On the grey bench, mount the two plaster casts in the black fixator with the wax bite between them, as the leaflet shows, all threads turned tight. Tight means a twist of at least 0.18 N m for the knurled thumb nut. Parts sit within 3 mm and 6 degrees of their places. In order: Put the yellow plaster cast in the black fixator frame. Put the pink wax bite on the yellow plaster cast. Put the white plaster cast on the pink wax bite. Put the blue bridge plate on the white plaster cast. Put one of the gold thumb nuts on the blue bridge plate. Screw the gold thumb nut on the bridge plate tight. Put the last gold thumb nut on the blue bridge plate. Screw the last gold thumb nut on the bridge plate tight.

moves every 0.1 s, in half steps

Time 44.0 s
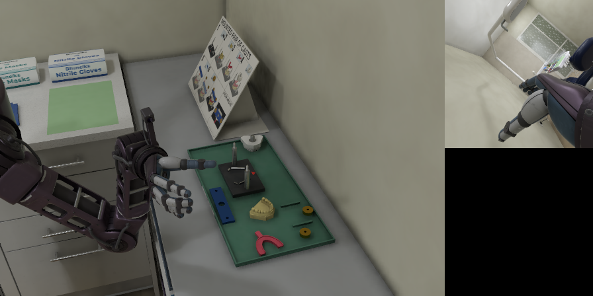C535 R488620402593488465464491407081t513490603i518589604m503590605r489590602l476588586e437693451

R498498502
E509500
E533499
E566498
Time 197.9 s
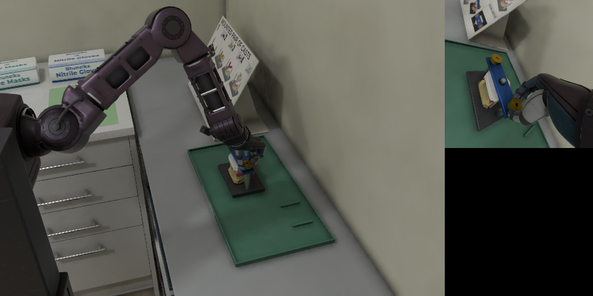C535 R511699518501600500569499573021t512521604i520554605m505555605r492536547l482535543e465597509

R497500501500622500500t503517495m499493497
R497500501500622500500
R498500499500624500500
R498500499500622500500
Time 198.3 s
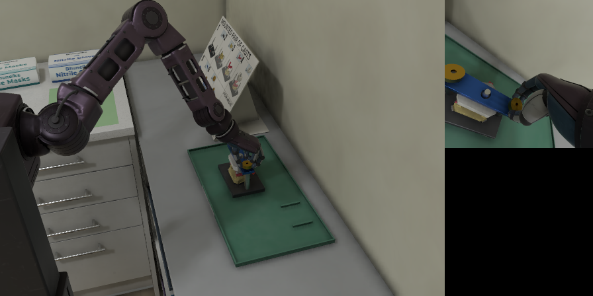C535 R512699517500600500600500499020t512521604i520554605m504555605r492536547l482535543e450601525

R497500501501622498500
R497500501501624498500e460568550
R497500501500622500500
R497502503502622501500
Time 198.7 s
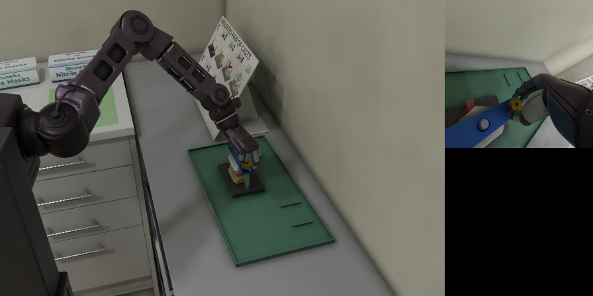C535 R511699517500600500568499426020t512522604i520554605m504555605r492536547l482535543e442612534

R497500501500614500500t503512497i499494498m500495498
R497500501500576500500t501504499i500498499m500498499
R497498501500526500500t500498500i500501500m500501500
R498498499502462501500t500496500i500503500m500503500
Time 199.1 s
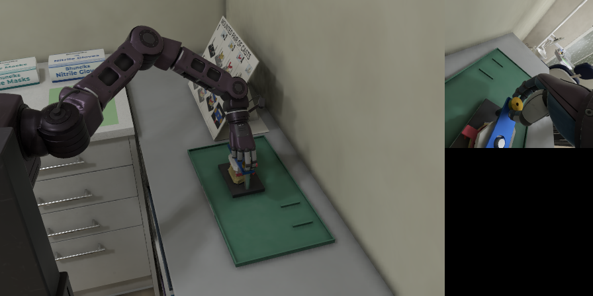C535 R511699517500600499521499402022t512521604i521556605m504556605r492536547l482535543e447620535

R498498499500412500500t500495500i500505500m500504500
R496498498500386500500t501494500i499507500m501506500r500500503l500500502
R496496498498380499500t501497500i499505500m501504500r500499503l500499503
R498498499500380500500r500498506l501498505
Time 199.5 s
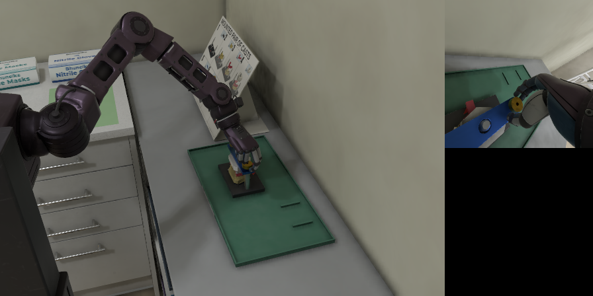C535 R511699517500600500578500437034t513516604i520562605m505562605r492535549l482535544e442610533

R499498497500378500500r500499503l500499503
R498500499500378500500r500500503l500500503
R496500498500378500500r500500502l500500501
R496500500500378500500t500501501l500500501e587470407
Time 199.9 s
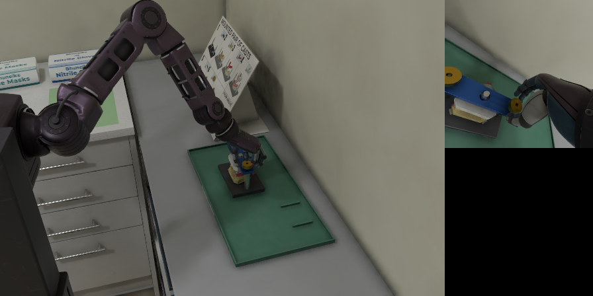C535 R512699517500600499600500503034t513516604i520563605m505562605r492534553l482534548e453599522

R496500498502378501500t500504501i500495500m500495500r500499502l501499502
R498500499502380501500
R497500497502388501500t500505500i500495500m500495500
R497500497500426500500t500505500i500495500m500495500e542508444
